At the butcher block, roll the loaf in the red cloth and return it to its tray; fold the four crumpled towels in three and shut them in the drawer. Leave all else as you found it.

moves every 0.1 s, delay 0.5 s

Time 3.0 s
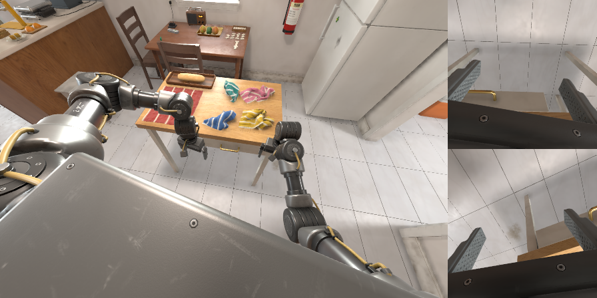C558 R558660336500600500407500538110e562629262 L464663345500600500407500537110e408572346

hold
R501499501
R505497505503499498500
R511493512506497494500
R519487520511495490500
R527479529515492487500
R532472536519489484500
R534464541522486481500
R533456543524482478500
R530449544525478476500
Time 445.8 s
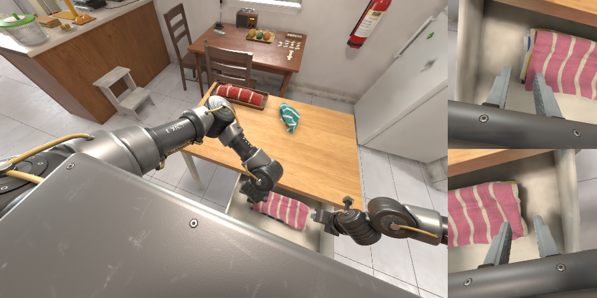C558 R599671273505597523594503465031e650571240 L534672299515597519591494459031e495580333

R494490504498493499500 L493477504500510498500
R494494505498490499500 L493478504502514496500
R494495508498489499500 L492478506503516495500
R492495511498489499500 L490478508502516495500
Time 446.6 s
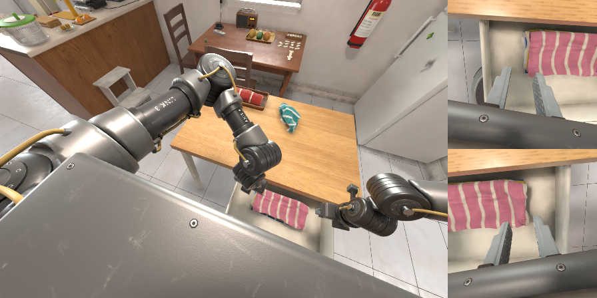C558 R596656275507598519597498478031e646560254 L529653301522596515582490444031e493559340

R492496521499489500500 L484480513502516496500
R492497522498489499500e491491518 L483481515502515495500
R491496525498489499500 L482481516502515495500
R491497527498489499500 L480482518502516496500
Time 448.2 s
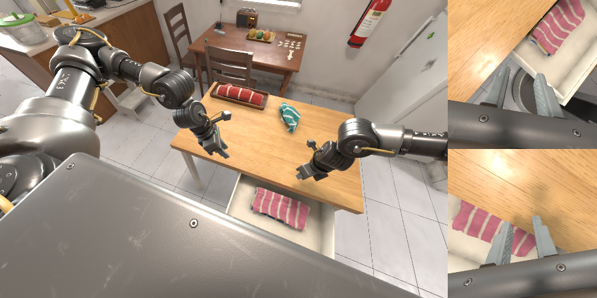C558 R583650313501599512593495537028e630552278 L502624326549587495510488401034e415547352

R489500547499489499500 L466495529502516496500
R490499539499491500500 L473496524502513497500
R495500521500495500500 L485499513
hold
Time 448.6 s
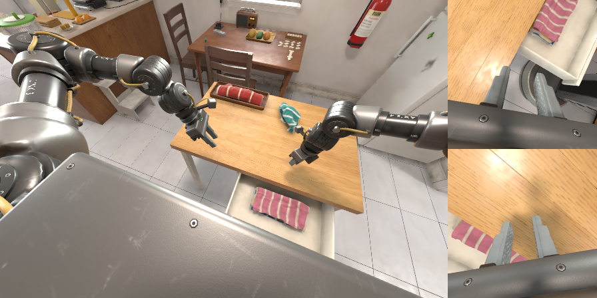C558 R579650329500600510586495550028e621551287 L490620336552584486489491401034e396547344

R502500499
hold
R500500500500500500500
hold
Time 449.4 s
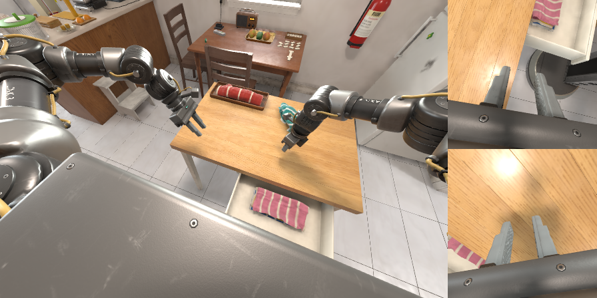C558 R575650346499600508579495562028e605551297 L478618347553582479470495405034e385546338

hold
hold
B501500500
L500500500 B508500500
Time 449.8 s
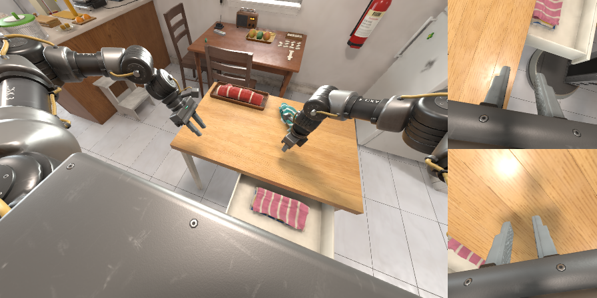C558 R575651346500600508579496562028e605551296 L478619347553582479470495405034e385546337

B522500500
B537500500
B549500500
B556500500
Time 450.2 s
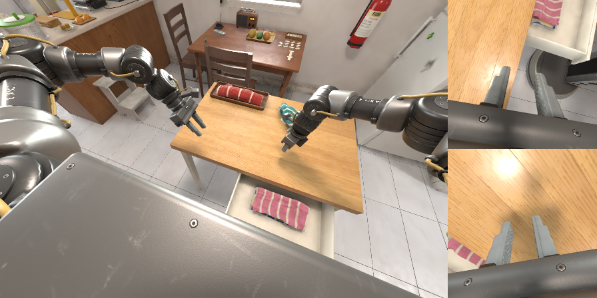C558 R575651346500600508579495562028e605551296 L478619347553582479470495405034e385546337

B560500500
B556500500
B549500500
B536500500
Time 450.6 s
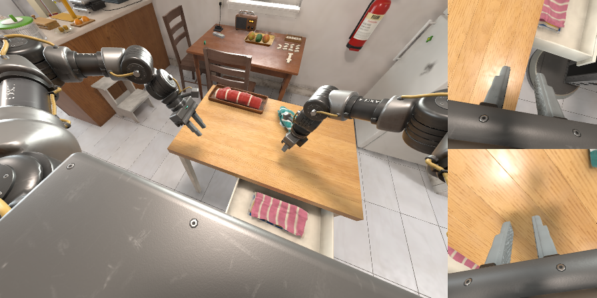C557 R575650347500600509579495562028e605551296 L478618347553582479470496405034e385547337

B522500500
hold
hold
R499497496
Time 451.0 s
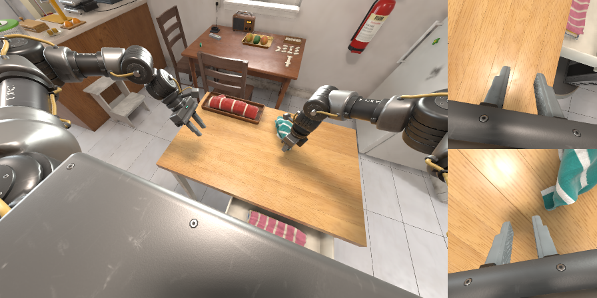C558 R575651346499600508579496562028e604551293 L478619347553582479470495405034e384546334

hold
hold
hold
hold
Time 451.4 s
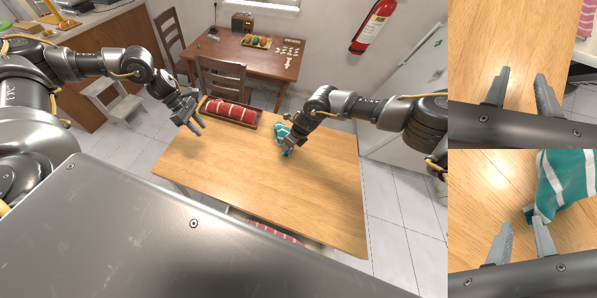C558 R575651346499600507579496562028e605551295 L478619346553582479470495405034e385546336

hold
hold
hold
hold
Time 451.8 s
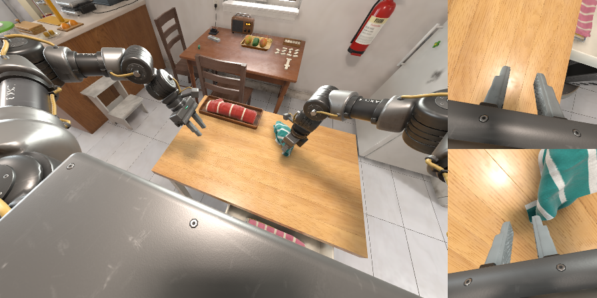C558 R575651346499600508579496562028e605551296 L478619347553582479470495405034e385546337

R501506500499499500500
R501511498498498499500
R501514496498497499500
R500513497498497499500
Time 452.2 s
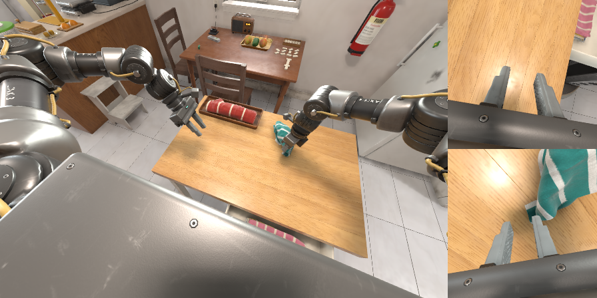C557 R575650346500600508579495562028e606551297 L478619347553582479470495405034e386546338

R501513498498498499500
R501513498497498499500
R501512498497497499500
R500510498
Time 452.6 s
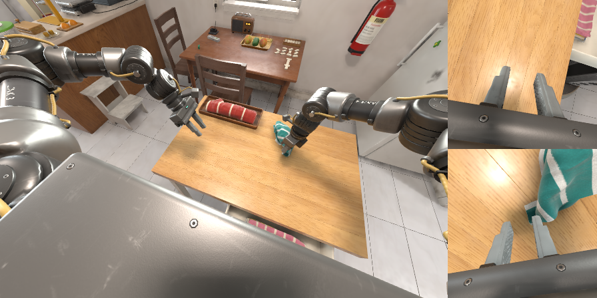C558 R575653346500600506578496563028e605553297 L478619347553582479470495405034e385546337

R500509499499498500500
R500509499
R500509500
R500509500
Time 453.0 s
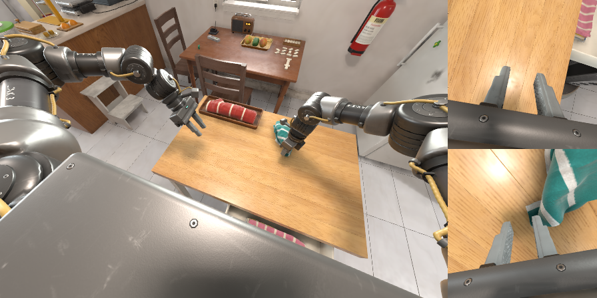C558 R576658345501600503575497566028e602556298 L478619347553582479470495405034e385546337

R500508500
R500507500
R500506500
R500504500
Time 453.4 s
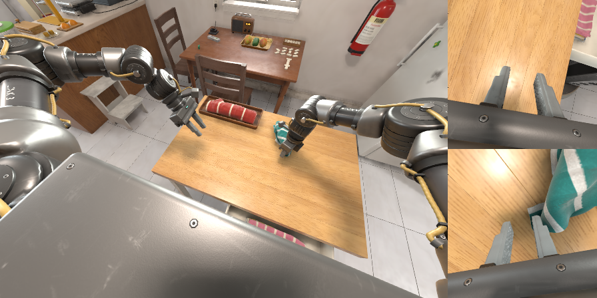C558 R576662344501600501574498567028e600559298 L478619347553582479470495405034e385546337

R501503500
R502502502
R504502503
R505501504
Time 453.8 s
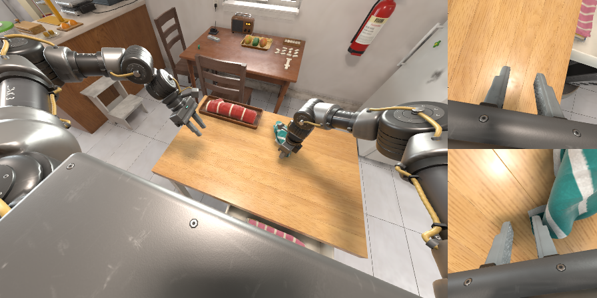C558 R576665345501600501574498567028e599561298 L478619347553582479470495405034e385546337

R506500504
R505500504
R504500504
R503501503
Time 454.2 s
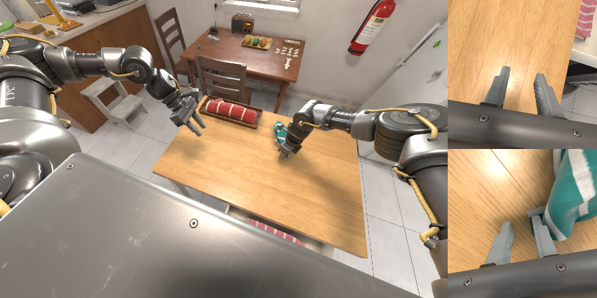C558 R576666345501600501574498567028e599562298 L478619347553582479470495405034e385546337

hold
hold
hold
R502500501
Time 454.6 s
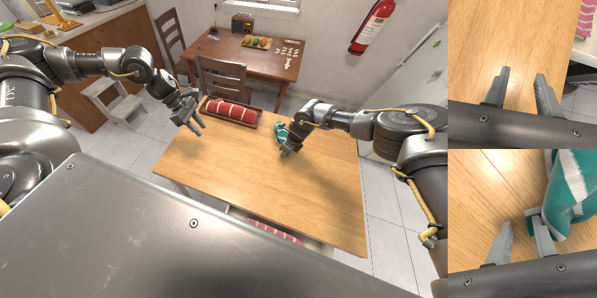C558 R578666347501600501574498567028e598562299 L478619347553582479470495405034e385546337

R503500502
R503500503
R502501502
R502502501
R501504500
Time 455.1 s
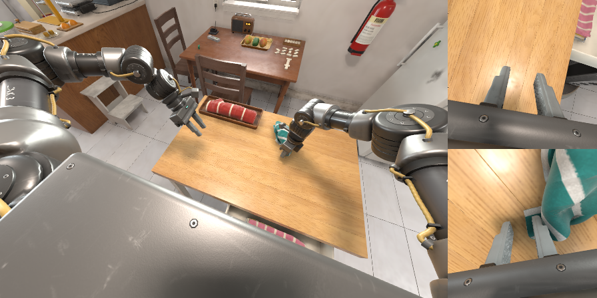C558 R579667347501600501574498567028e598563299 L478619347553582479470495405034e385546337

R500505500
R500506500
R500506500
R500505500
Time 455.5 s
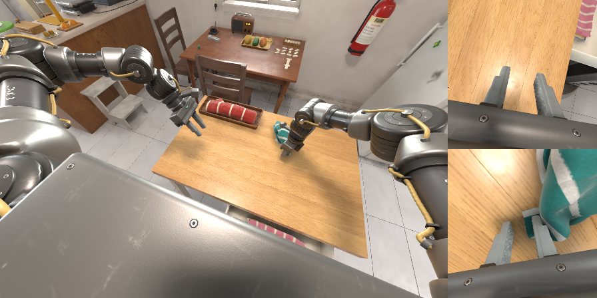C558 R580667348501600501574498567028e597563299 L478619347553582479470495405034e385546337

hold
R500503500500500500495
hold
R500503500500500500490
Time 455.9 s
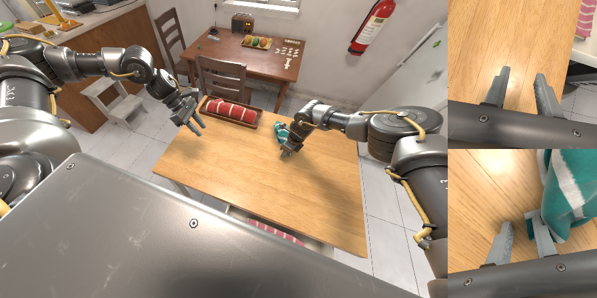C558 R580669348501600501574498567028e596564299 L478619347553582479470495405034e385546337

R500503500
R500503500500500500495
R501503500
R501503500500500499496
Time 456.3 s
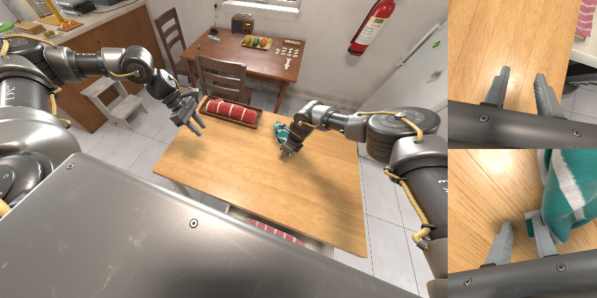C558 R580669349502600502574498567028e596565299 L478619347553582479470495405034e386546338

hold
R501503500501500499497
hold
R502503501
